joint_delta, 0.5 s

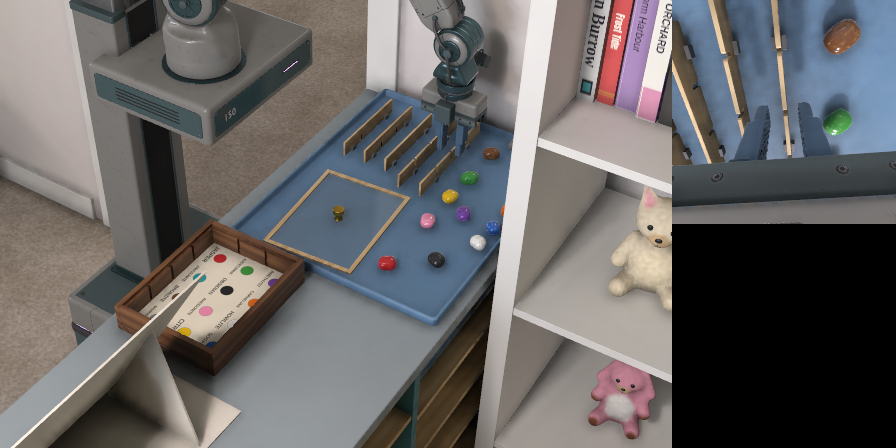R joints -15 40 -7 104 8 37 93, 564 90 47, 0 1 -100, 100 0 0, 26. Torso joints 493. Base. Camera 1302 -1418 1291, -42 63 -65, 84 55 0

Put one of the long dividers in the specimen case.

R505532505499506467493500 B500500500
